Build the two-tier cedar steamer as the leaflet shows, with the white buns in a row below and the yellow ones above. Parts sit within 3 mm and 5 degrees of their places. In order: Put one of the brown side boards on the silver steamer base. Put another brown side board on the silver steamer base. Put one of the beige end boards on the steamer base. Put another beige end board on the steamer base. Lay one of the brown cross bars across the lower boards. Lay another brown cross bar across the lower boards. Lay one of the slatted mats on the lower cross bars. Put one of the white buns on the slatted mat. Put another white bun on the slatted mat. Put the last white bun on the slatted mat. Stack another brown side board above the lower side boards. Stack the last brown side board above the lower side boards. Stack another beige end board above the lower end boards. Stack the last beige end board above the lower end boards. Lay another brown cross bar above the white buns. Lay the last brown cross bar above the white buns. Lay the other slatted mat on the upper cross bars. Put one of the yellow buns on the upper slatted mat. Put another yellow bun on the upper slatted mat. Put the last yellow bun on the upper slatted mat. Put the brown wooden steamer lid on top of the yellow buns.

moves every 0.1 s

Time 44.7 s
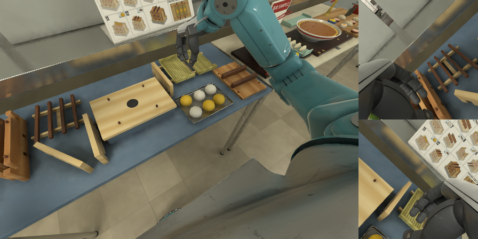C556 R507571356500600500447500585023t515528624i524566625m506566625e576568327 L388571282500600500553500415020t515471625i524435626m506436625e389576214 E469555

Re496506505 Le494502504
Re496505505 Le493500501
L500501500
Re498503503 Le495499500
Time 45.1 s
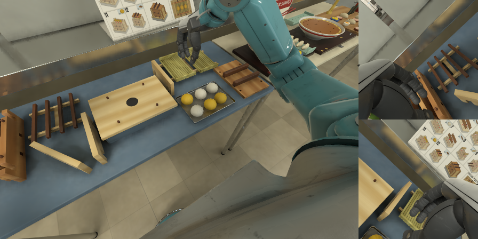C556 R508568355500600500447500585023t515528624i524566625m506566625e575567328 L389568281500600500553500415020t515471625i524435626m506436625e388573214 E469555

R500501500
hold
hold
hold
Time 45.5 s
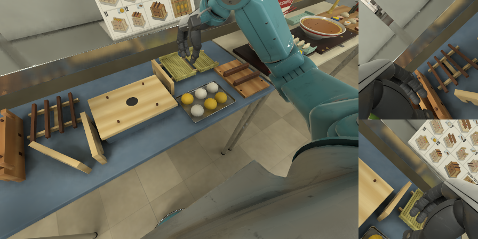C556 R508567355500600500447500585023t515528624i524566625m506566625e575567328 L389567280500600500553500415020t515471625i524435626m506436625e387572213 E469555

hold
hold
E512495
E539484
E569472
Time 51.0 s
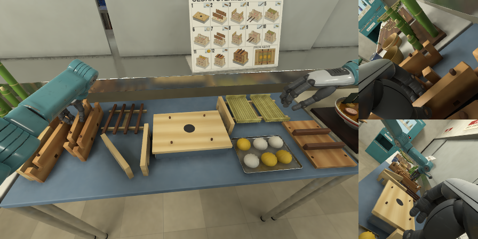C545 R585572340460591504409459508023t515528624i524566625m506566625e617567277 L399606357500600500598500522011t515466624i524441626m507440626e417558290 E495545

L500456500
L501446500e495472503
L503442500500501500500e493460503
L508444500500504500500e493454501
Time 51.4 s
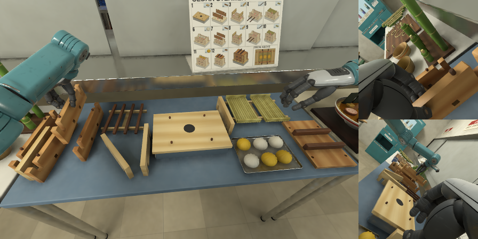C545 R585572340460591504409459508023t515528624i524566625m506566625e617567277 L400584357500600500598499521011t515466624i524441626m507440625e414546291 E495545

L524454501500511500500e495459499
L543468502500519500500e499470499
L557486503500525501500e503479501
L564499504500528501500e507481501
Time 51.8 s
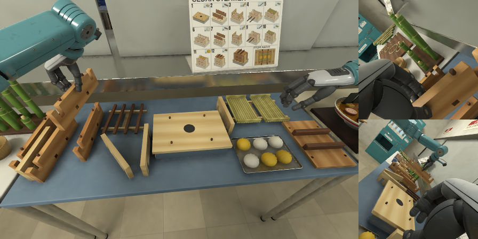C545 R585572340460591504409459508023t515528624i524566625m506566625e617567277 L416570359499600501600501496011t515466624i524441626m507440625e413533291 E495545

L566506504499529500500e512485502
L566506504499529499500e517492505
L566506503500529499500
L566506503501529500500
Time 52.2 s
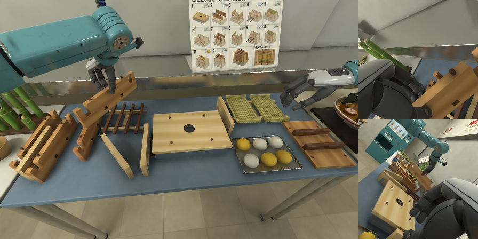C545 R585572340460591504409459508023t515528624i524566625m506566625e617567278 L440573360499600500591501460011t515466624i524441626m507440625e420529292 E495545

L566505504501529500500
L566505504500529500500e525501505
L565506504500529500500
L565506504501528500500
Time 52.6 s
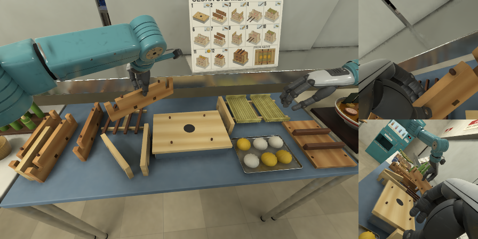C545 R585572340460591504409460508023t515528624i524566625m506566625e617567277 L472575362498600501562502421011t515466624i524441626m507440625e431530295 E495545

L565506504501528499500
L564506504501529499500
L561512504500528499500
L554519503501524500500
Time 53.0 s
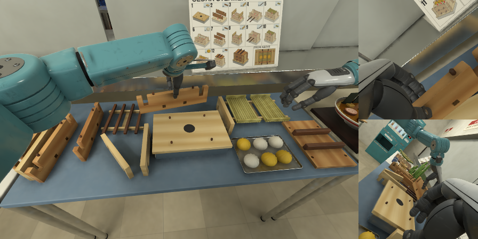C545 R585572340460591504409460508023t515528624i524566625m506566625e617567277 L499579364499600502525502403011t515466624i524441626m507440625e445534296 E495545

L535523503501515500500
L515523502501507499500
L503515501
hold
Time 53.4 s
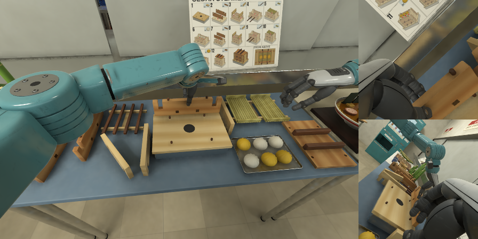C545 R585572340460591504409460508023t515528624i524566625m506566625e617567277 L509588365500600503510503401011t515466624i524441626m507440625e451540296 E495545

hold
hold
L500502500499498501500
L501503500499497501500
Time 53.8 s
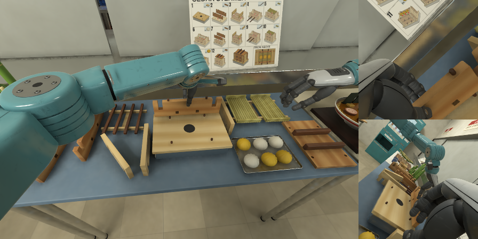C545 R585572340460591504409459508023t515528624i524566625m506566625e617567277 L509588365499600502512502401011t515466624i524441626m507440625e451540296 E495545

L502502499
hold
L500500500
hold
L500500500
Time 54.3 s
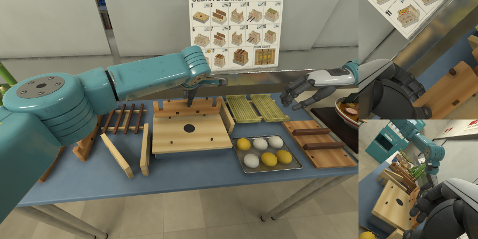C545 R585572340460591504409459508023t515528624i524566625m506566625e617567277 L509589365499600502513502401011t515466624i524441626m507440625e452540296 E495545

L500502500
L499504500
L500505500
L500504500
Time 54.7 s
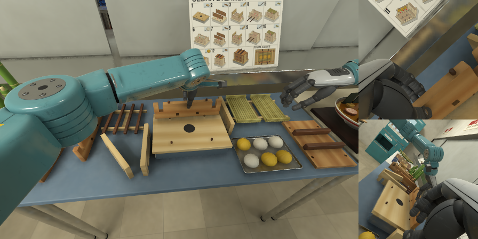C545 R585572340460591504409459508023t515528624i524566625m506566625e617567277 L509591365499600502513502401011t515466624i524441626m507440625e452541296 E495545

L500504500
L500505500
L500505500
L500505500
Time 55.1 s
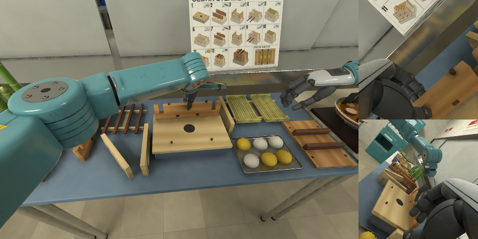C545 R585572340460591504409459508023t515528624i524566625m506566625e617567277 L509593365499600502513502401011t515466624i524441626m507440625e452542296 E495545

hold
hold
L500501500t502489497i499505499m499505498
L500502500t501496499i500502499m500502499e501497500
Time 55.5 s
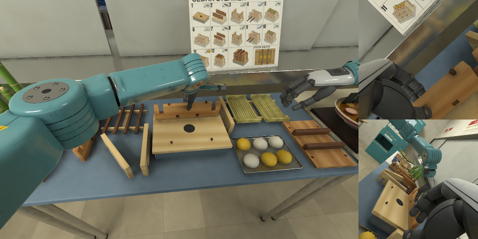C545 R585572340460591504409459508023t515528624i524566625m506566625e617567278 L509593365499600502513502401011t515467625i524440626m506440625e452543296 E495545

Lt500501500i500499500m500499500
Lt500501500i500499500m500499500
R500501500 Lt500502500i500498500m500498500
L500498500t500502500i500498500m500498500
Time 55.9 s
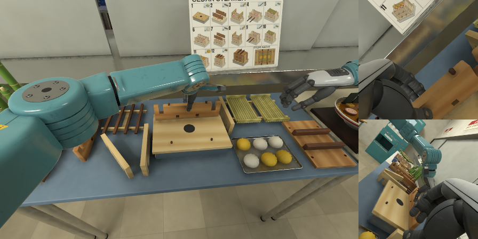C545 R585573340460591504409459508023t515528624i524566625m506566625e617567277 L509594365499600502513502401016t515469625i524438626m507438625e453542296 E495545

L500486500t500505500i500495500m500495500
L500471500t500503500m500497500
L498457500m500498500
L493451499500497501500
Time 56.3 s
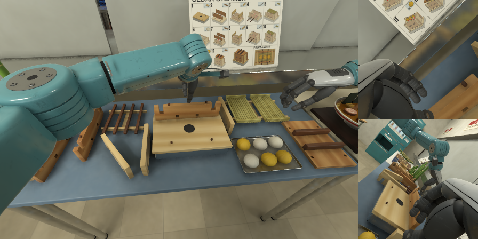C545 R585573340460591504409459508023t515528624i524566625m506566625e617567277 L508580365499600502513503401023t515472625i524434626m507434625e452537296 E495545

L476460497500489501500
L457476496500481500500e474483501
L444497495499475499500e465493501
L439513494499472499500e465503501
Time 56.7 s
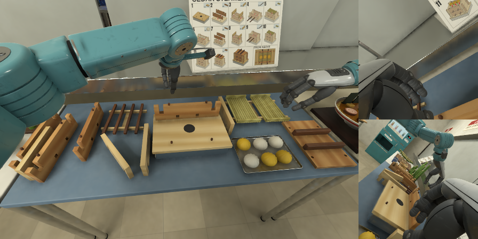C545 R585572340460591504409459508023t515528624i524566625m506566625e617567277 L490573362499600502541502409023t515472625i524434626m507434625e443530296 E495545

L438522494499471500500e467509500
L437522493499471500500
L437523493499472500500
L437522494499472500500
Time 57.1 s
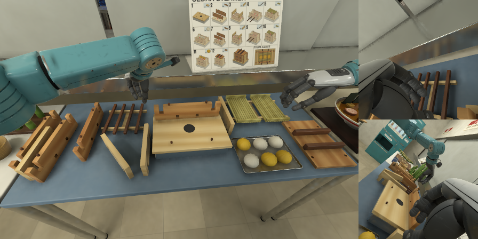C545 R585572340460591504409459508023t515528624i524566625m506566625e617567277 L463582359499600501575501434023t515472625i524434626m507434625e428534295 E495545

L438522494499471500500e473511494
L438521493500471500500e475510494
L438521493500472501500e476511493
L438521493499472500500e479512493
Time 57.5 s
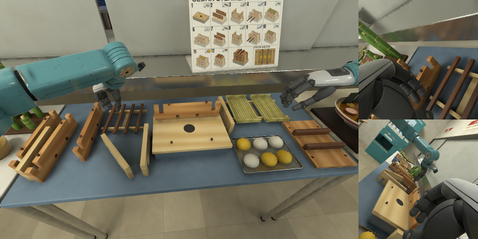C545 R585572340460591504409459508023t515528624i524566625m506566625e617567277 L437591356499600500595501470023t515472625i524434626m507434625e416539292 E495545

L438521494499472500500e481512492
L440520494500473500500e484511493
L451517494500478500500
L465512496500484500500
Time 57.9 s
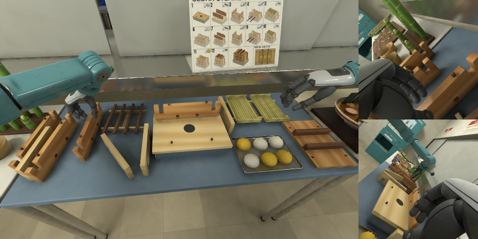C545 R585572340460591504409459508023t515528624i524566625m506566625e617567277 L414598353501600500600499506023t515472625i524434626m507434625e409544289 E495545

L482506498500491501500
L494502499
hold
hold
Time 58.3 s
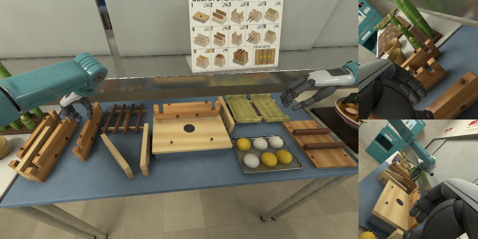C545 R585572340460591504409459508023t515528624i524566625m506566625e617567277 L411599353500600500599500511023t515472625i524434626m507434625e409545289 E495545

L500506501
L500513501
L500522500
L500525500
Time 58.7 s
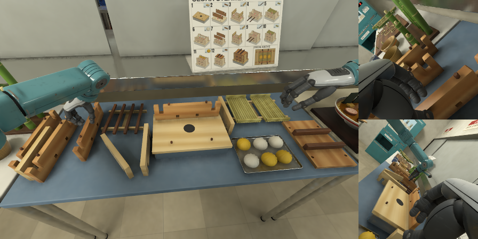C545 R585572340460591504409459508023t515528624i524566625m506566625e617567277 L410606353500600499599500511023t515472625i524434626m507434625e409548289 E495545

L500517500
hold
hold
hold
L500500500t500494500i500506500m500505500
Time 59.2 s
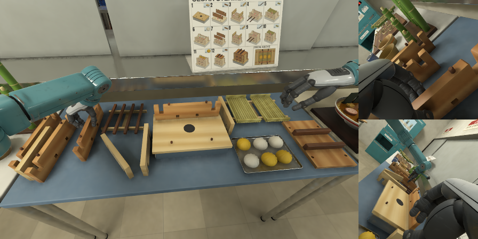C545 R585572340460591504409459508023t515528624i524566625m506566625e617567277 L410609353500600500599500511023t515472625i524434626m507435625e410550289 E495545

hold
Lt500494500i500507500m500505500
Lt500494500i500507500m500506500
Lt500498499i500502499m500501499
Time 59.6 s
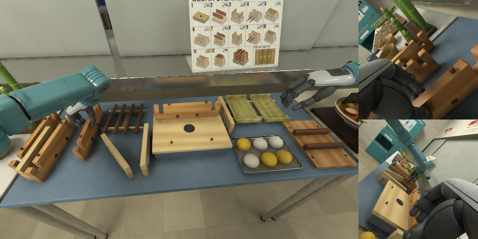C545 R585572340460591504409459508023t515528624i524566625m506566625e617567277 L411609353500600500599500511013t515468626i524440627m507440626e410550289 E495545

Lt501492497i499504498m500502498
Lt501487495i499505497m499504497
Lt501485495i498507497m499506497
L500492500
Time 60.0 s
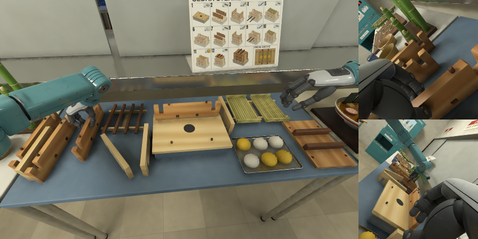C545 R585572340460591504409459508023t515528624i524566625m506566625e617567277 L411609353500600500599500511011t515466624i524440625m506440625e410550289 E495545

L500480500
L500465500t502487496m500506498
L501454500e496474499
L501447500e498466500
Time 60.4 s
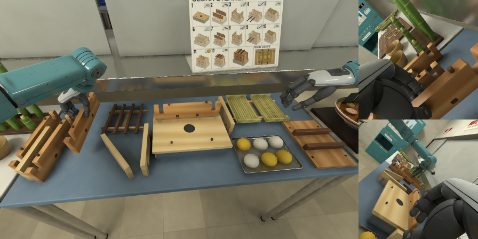C545 R585572340460591504409459508023t515528624i524566625m506566625e617567277 L411593353500600500599500511011t515466624i523440625m507440625e408543289 E495545

L502445500500501500500e500461499
L510448498500505500500e502459498
L525453495500511500500e504456495
L541466492500518500500e506460494
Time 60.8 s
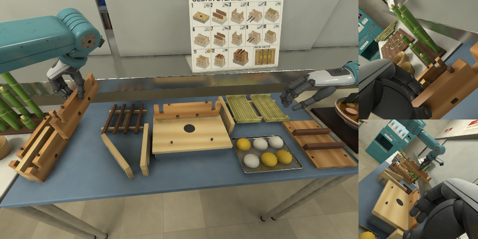C545 R585572340460591504409459508023t515528624i524566625m506566625e617567277 L418572352499600501600501500011t515466624i523440625m507440625e409526287 E495545

L553484489499523500500e510464495
L558496488499526500500e512473496
L560500487499527500500
L561500487500527500500
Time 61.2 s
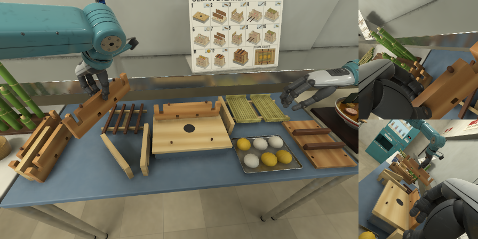C545 R585572340460591504409459508023t515528624i524566625m506566625e617567277 L443570347499600500592501462011t515466624i523440625m507440625e414515286 E495545

L561500487500527500500
L560499488500527499500e518494504
L560500488500527499500e521493504
L560500487500527500500e521500506
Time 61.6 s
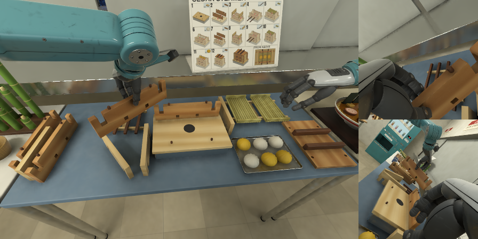C545 R585572340460591504409460508023t515528624i524566625m506566625e617567277 L465570342499600501574501432011t515466624i523440625m507440625e422512288 E495545

L561499487500527500500
L561499488500527499500
L560500488500527499500
L558504488500527500500
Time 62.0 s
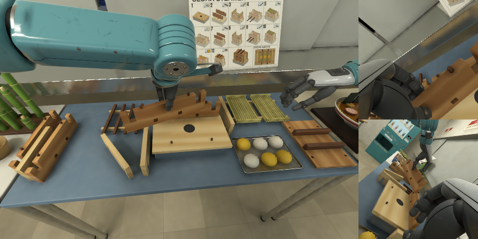C545 R585572340460591504409460508023t515528624i524566625m506566625e617567277 L495570337499600501536502407011t515466624i523440625m507440625e433514291 E495545

L556510488500525500500e528505504
L545522491500520499500e522510504
L528536494500513499500e514519506
L513540497500507499500e508521506
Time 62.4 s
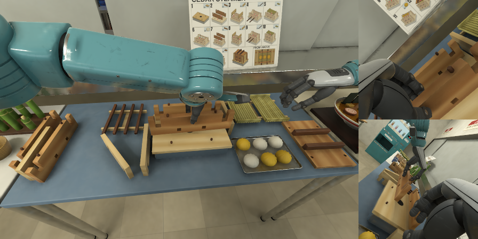C545 R585573340460591504409460508023t515528624i524566625m506566625e617567277 L511582333499600501511501401011t515466624i523440625m507440625e443519294 E495545

L505534499e503520505
L501520500e500517504
L500509500
hold
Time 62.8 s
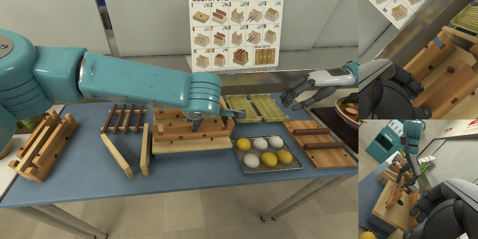C545 R585572340460591504409459508023t515528624i524566625m506566625e617567277 L512589333500600501510501401011t515466624i523440625m507440625e444525295 E495545

hold
hold
L500501500
L500503500500500501500e502506501
L501504500500500502500e503511502
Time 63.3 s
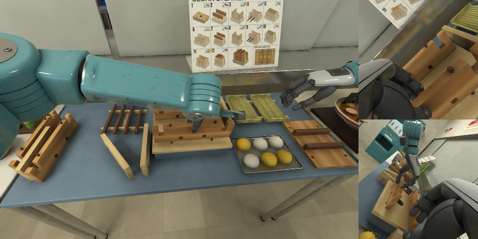C545 R585572340460591504409459508023t515528624i524566625m506566625e617567277 L512590333499600501510502401011t515466624i523440625m507440625e444527295 E495545

L501504500e503511502
L500505500500499501500e500509501
L500505500e500509501
L500505500e499511501
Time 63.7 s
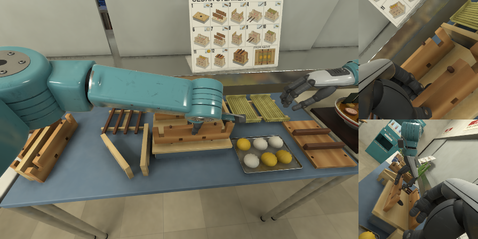C545 R585572340460591504409459508023t515528624i524566625m506566625e617567277 L512592333498600501511502401011t515466624i523440625m507440625e444531296 E495545

L500505500e499511501
L500504500e498510501
L500505499e499511501
L500504500e500509501
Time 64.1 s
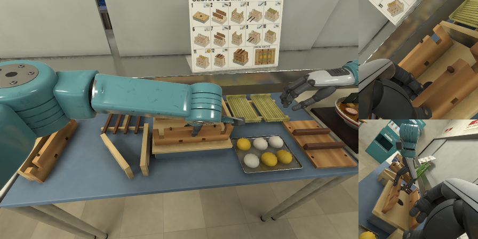C545 R585572340460591504409459508023t515528624i524566625m506566625e617567277 L512594333498600501511502401011t515466624i523440625m507440625e444536296 E495545

Le499503500
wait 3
L500501500t500493498i500503499m500503499
L500502500t499500500i500500501m500501500
Lt500501500i500499500m500499500
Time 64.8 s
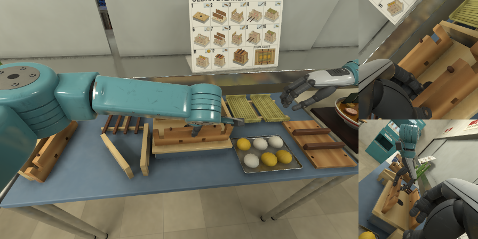C545 R585572340460591504409459508023t515528624i524566625m506566625e617567277 L512594333498600502511502401012t515467624i524440626m507440625e444537297 E495545

Lt500501500i500498500m500498500
Lt500502500m500497500
L500498500t500503500i500497500m500497500
L500486500t500503500i500497500m500497500
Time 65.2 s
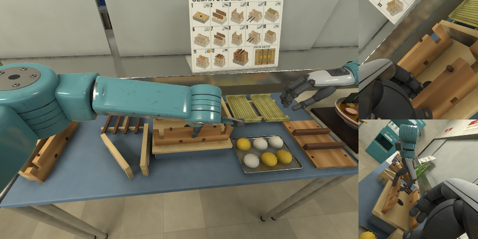C545 R585572340460591504409459508023t515528624i524566625m506566625e617567277 L512595333498600501511502401018t514470624i524437626m507437625e444537297 E495545

L499472500i500497500
L496459500500502500500
L490453499500504500500t501501500m500499500
L472466496500511500500e461480495
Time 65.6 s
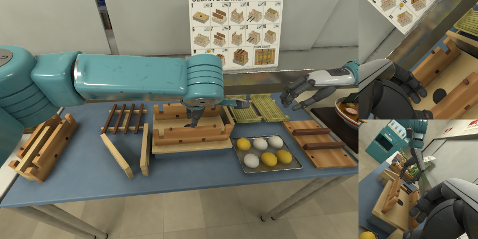C545 R585572340460591504409459508023t515528624i524566625m506566625e617567277 L510579333498600502508502400022t515472624i524435626m507435625e440529296 E495545

L453486493499519500500e436493491
L442505491499523499500e423506484
L440517491499524499500
L440523490498524500500
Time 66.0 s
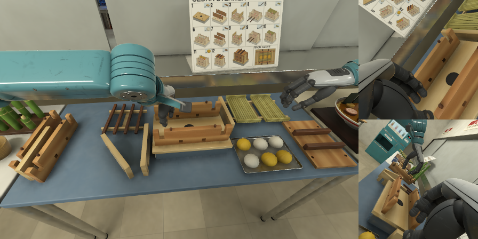C545 R585572340460591504409459508023t515528624i524566625m506566625e617567277 L488578329499600502477502403023t515472624i524434626m507434625e411530289 E495545

L440524491498524500500
L440523491499524500500e439516454
L441523491499523500500e449512452
L443525491499522500500e459512453
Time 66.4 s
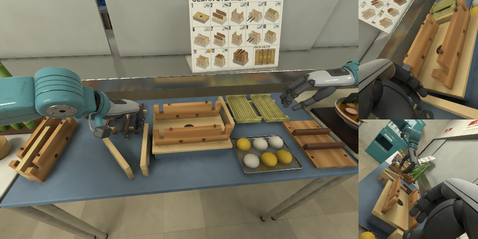C545 R585572340460591504409459508023t515528624i524566625m506566625e617567277 L463588325500600501445501416023t515472624i524434626m507434625e385537270 E495545

L448526492499521500500
L463525495499515500500
L480521498500508500500
L492513499500504501500
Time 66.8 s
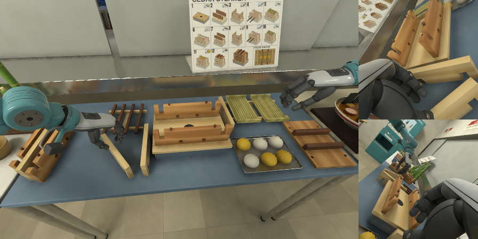C545 R585572340460591504409459508023t515528624i524566625m506566625e617568277 L447599323501600500428501430023t515472624i524434626m507434625e376542258 E495545

hold
hold
hold
L501506501
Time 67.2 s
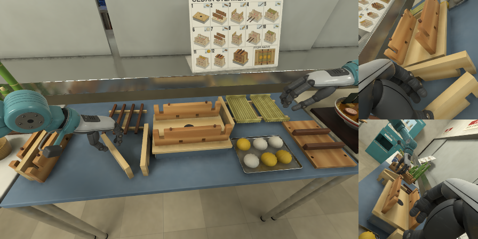C545 R585572340460591504409459508023t515528624i524566625m506566625e617567277 L446600322500600500427500431023t515472624i524434626m507434625e376543257 E495545

L501513501
L500522500
L500525499
L500517499
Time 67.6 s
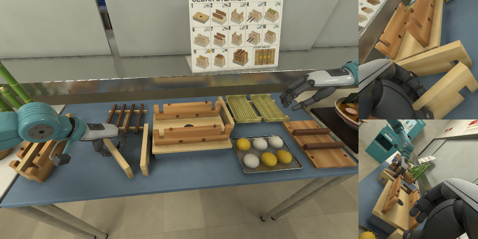C545 R585572340460591504409459508023t515528624i524566625m506566625e617567277 L446609322500600500427500431023t515472624i524434626m507434625e377546258 E495545

hold
hold
hold
Lt500495500i500506500m500505500
hold
